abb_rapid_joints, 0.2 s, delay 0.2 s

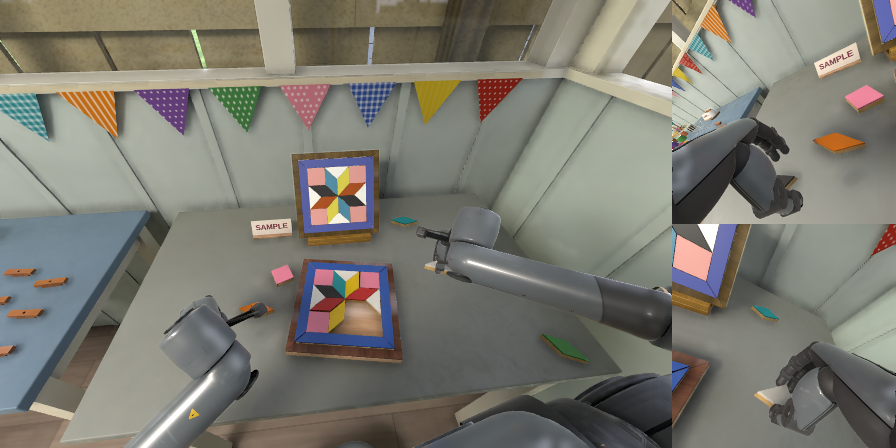R joints -17 80 -10 129 36 -72 85, 441 -409 84, -10 8 -99, 76 -64 -13, 25, tips 17 25 123, 25 66 125, 6 67 124, -13 41 61. L joints 6 36 -48 133 -11 -100 78, 432 141 79, 3 0 -100, -91 -41 -3, 53, tips 16 -12 123, 27 -82 125, 6 -82 125, -13 -40 67. Torso joints 705. Base. Camera 129 -25 624, 69 -22 -69, -30 -95 0
T_ROB_R: MoveAbsJ [-16.8,79.9,-9.6,129.5,35.6,-71.9,85.0], vmax, fine, tool0;
T_ROB_R: g_MoveTo 24.9;
T_ROB_R: Set_thumb [16.8,25.2,123.1];
T_ROB_R: Set_index [25.2,66.1,125.0];
T_ROB_R: Set_middle [5.6,67.1,124.4];
T_ROB_R: Set_ring [-13.3,41.0,60.6];
T_ROB_L: MoveAbsJ [5.8,36.1,-48.4,132.8,-10.8,-99.9,78.2], vmax, fine, tool0;
T_ROB_L: g_MoveTo 53.1;
T_ROB_L: Set_thumb [16.4,-12.3,123.2];
T_ROB_L: Set_index [26.7,-81.9,124.8];
T_ROB_L: Set_middle [5.6,-81.9,124.7];
T_ROB_L: Set_ring [-13.1,-39.9,66.8];
Set_torso [705.2];
Set_base [0.0,0.0,0.0];

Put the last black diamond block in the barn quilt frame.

T_ROB_R: MoveAbsJ [-7.6,76.5,-21.8,139.2,32.4,-80.2,88.0], vmax, fine, tool0;
T_ROB_R: g_MoveTo 10.0;
T_ROB_R: Set_thumb [17.1,28.9,122.3];
T_ROB_R: Set_index [25.2,63.6,125.0];
T_ROB_R: Set_middle [5.6,66.1,124.3];
T_ROB_R: Set_ring [-13.3,41.0,60.5];
T_ROB_L: MoveAbsJ [0.3,38.2,-40.9,130.2,-8.9,-99.9,84.2], vmax, fine, tool0;
T_ROB_L: g_MoveTo 53.5;
T_ROB_L: Set_thumb [16.5,-12.2,123.3];
T_ROB_L: Set_index [27.0,-81.7,124.8];
T_ROB_L: Set_middle [5.6,-81.6,124.6];
T_ROB_L: Set_ring [-13.3,-40.1,66.3];
